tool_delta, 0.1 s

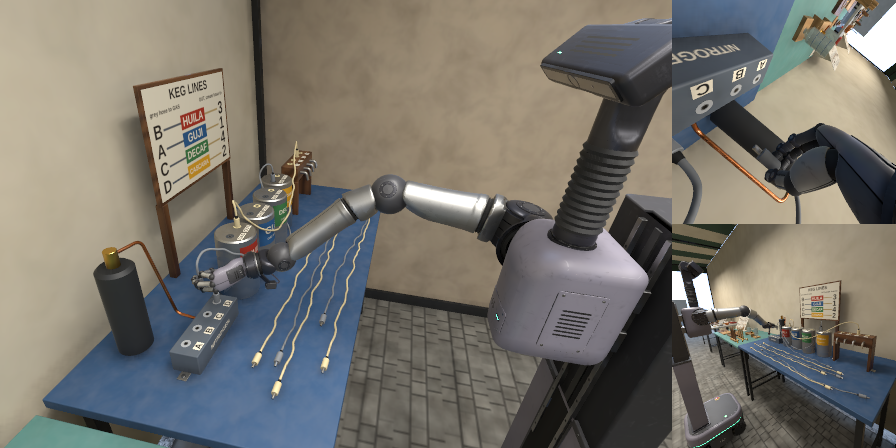R -294 551 700, -90 24 37, -38 0 -93, 9, tips 13 27 105, 20 50 106, 5 47 105, -9 36 47. Base. Camera 726, 3 48 88, 100 -5 0

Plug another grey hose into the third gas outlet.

R547498508500487502491t502518494i498491497m500494497r500500500 B500500500
